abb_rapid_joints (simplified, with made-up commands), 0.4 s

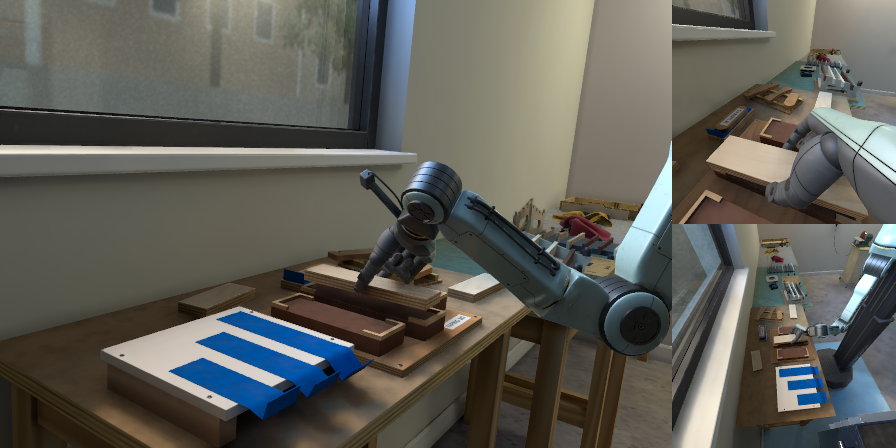R joints -32 13 111 -52 -111 110, 586 105 36, 55 -1 -83, -3 -100 -1, 37, tips 19 18 149, 19 93 150, 8 54 76, -13 52 68. Torso joints 763. Base. Camera 162 986 304, 49 -85 -18, -86 -51 8
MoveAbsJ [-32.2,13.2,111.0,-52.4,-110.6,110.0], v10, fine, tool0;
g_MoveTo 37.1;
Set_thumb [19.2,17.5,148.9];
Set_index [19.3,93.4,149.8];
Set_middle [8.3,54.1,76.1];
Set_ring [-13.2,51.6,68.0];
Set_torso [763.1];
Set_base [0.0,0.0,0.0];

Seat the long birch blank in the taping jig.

MoveAbsJ [-31.9,12.8,110.3,-52.9,-111.6,111.3], v40, fine, tool0;
g_MoveTo 21.7;
Set_thumb [20.5,34.8,146.8];
Set_index [21.2,76.3,148.1];
Set_middle [8.3,53.7,76.3];
Set_ring [-13.2,51.7,68.0];
